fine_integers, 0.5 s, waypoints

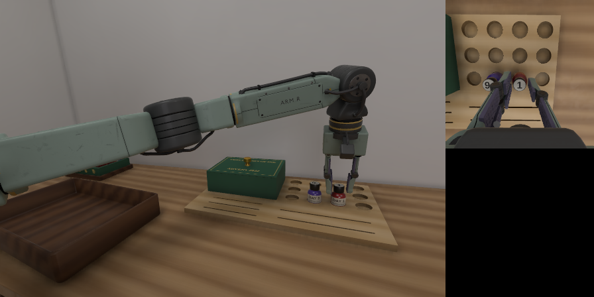R 759 -499 67, 21 0 -98, -2 -100 0, 32. Base. Camera 184 -436 293, 90 38 -23, 38 -92 -6
75874,-49942,6665,31226,-292,3329,3244,0,0,0

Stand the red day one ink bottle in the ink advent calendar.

75877,-49942,6661,31226,-286,3324,1252,2,3,0
